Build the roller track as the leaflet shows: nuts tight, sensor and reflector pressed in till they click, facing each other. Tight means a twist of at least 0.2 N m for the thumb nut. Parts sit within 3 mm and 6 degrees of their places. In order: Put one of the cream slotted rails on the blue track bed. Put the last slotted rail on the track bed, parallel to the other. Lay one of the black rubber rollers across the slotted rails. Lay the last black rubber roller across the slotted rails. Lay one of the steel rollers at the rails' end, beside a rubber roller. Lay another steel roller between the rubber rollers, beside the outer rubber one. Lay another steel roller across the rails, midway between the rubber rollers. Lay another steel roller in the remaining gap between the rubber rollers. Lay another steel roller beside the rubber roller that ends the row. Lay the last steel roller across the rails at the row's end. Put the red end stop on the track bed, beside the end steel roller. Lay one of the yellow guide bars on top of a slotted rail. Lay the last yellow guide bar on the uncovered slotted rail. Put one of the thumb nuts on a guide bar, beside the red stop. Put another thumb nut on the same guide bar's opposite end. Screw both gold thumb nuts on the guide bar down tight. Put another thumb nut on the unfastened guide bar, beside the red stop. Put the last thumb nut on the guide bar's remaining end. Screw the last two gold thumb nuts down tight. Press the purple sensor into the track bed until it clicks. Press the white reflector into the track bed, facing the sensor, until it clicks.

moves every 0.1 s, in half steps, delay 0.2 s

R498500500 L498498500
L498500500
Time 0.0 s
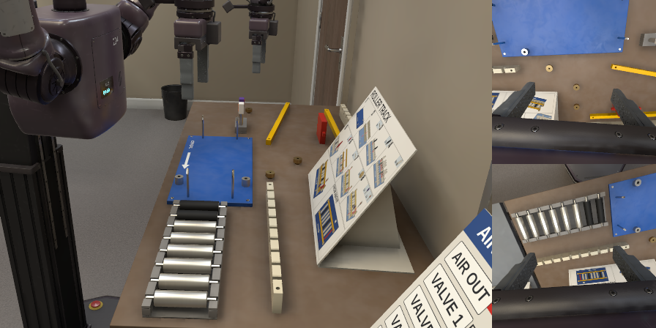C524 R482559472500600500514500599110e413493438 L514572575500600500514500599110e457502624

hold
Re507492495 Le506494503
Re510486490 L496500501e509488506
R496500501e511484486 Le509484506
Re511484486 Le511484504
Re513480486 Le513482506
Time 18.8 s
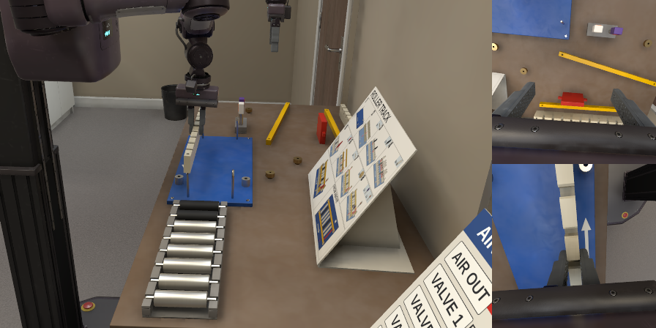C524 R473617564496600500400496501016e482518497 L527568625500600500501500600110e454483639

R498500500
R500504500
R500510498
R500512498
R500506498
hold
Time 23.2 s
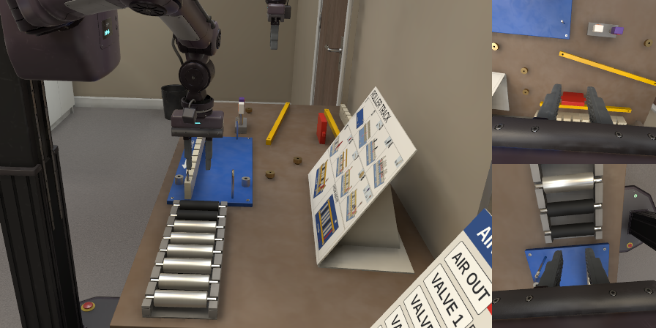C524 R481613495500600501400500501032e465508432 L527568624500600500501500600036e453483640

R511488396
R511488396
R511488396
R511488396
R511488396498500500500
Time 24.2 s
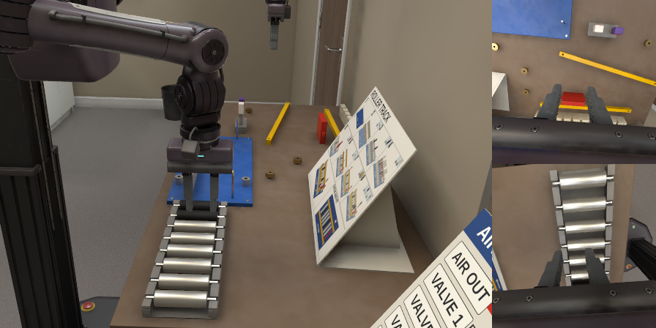C524 R487607440500600501400500501032e424518407 L527568624500600500501500600036e454483640

R499496494
hold
hold
hold
hold
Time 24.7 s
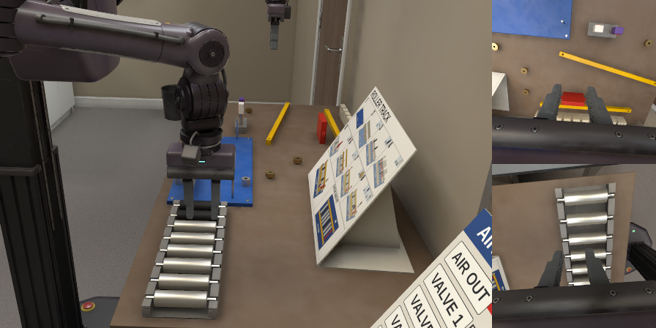C524 R488607436500600500400500501032e423519407 L527568624500600500501500600036e454483640

L496498501
R497498504
L496498501
hold
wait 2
B505503500
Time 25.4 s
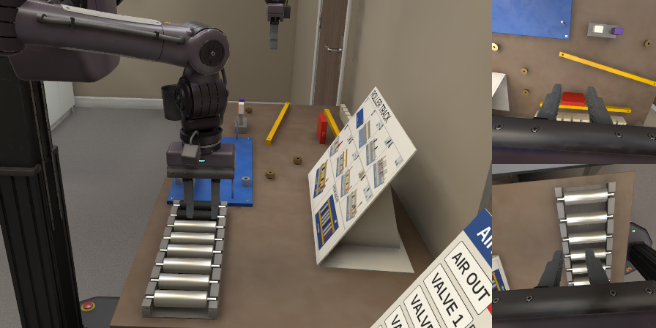C524 R488607437500600500400500501032e423518407 L526568624500600500501500600036e453483640

B513509500
B521517500
R507500507 L504506509500500502500 B529523500
L504506511 B537527501
B542531501
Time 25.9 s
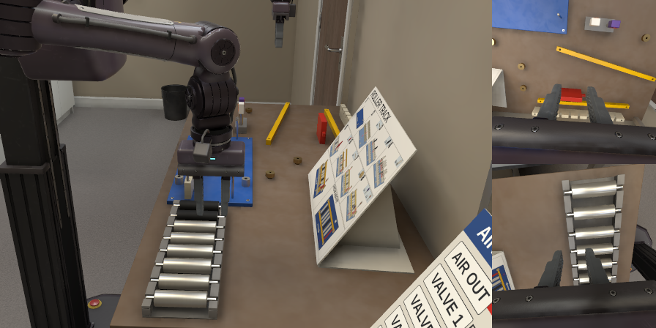C524 R496607442500600500400500501032e432518413 L534567630500600500501500600036e463483646

L498498500 B544533500
B545534500
B544534501
B542532501
B538529500
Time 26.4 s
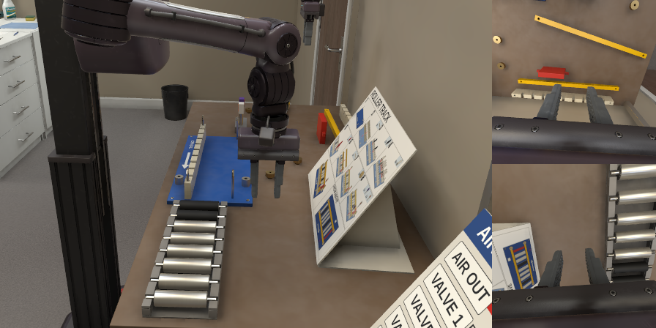C524 R521607461500600500400500501032e456518431 L559568649500600500501500600036e486483664

B533525500
B526519500
B518513500
B509507500
hold
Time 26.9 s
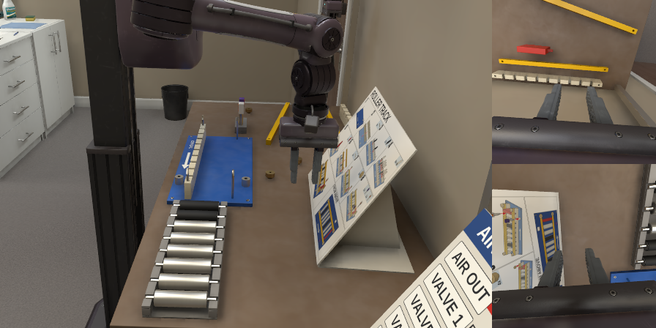C524 R538607474500600500400500501032e473519444 L576568662500600500501500600036e502483677

hold
hold
hold
hold
hold
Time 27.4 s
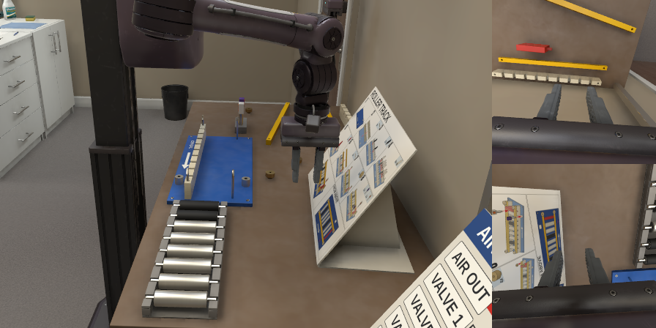C524 R538607474501600500400501501032e474518444 L576567661500600500501500600036e503483677

hold
hold
hold
L496498499500508500500
L498500502500544500500e509506498
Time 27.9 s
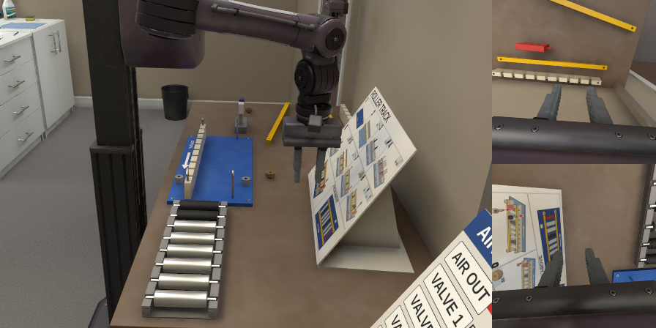C524 R538607474500600500400500501032e474518444 L576568662500600500501500600036e503483677

L500500502500582500500
L498500502500600500500e507504497
L498502500500598500500
L503520492499568496500e510514502
L511540482499536492500e516532511
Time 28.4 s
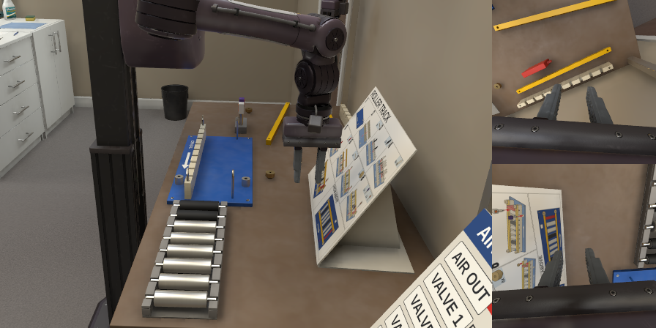C524 R538607474500600500400500501032e474518444 L576568662500600500566500575036e504484677

L517564475502528490500e526552515
L524578468502530488500e528560513
L527584464501532486500e529562509
L527584464503532486500e528562505
L525582466504532487500e529558497
